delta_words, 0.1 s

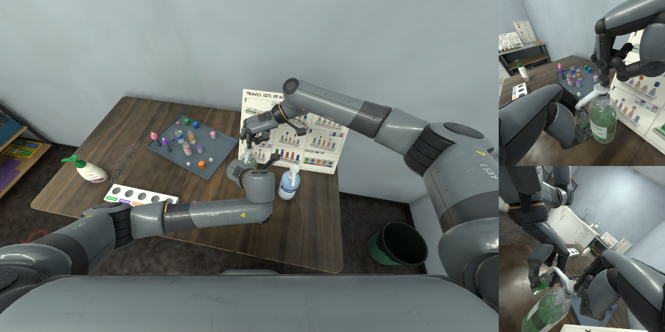R 0 538 441, -31 95 -6, -93 -32 -17, 0, tips 24 44 81, 23 47 124, 6 44 75, -13 40 67. L -14 605 373, 22 89 40, 86 2 -50, 21, tips 17 -27 123, 25 -63 125, 6 -65 124, -14 -43 56. Base. Head 0 57. Camera 727, 0 84 55, 100 0 0

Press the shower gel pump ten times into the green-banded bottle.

R right 1 up 8 tipaway 0t500500500i500500500m500500500r500500500 L away 1 close 15t502479493i499512496m500509497r500500500 B500500500
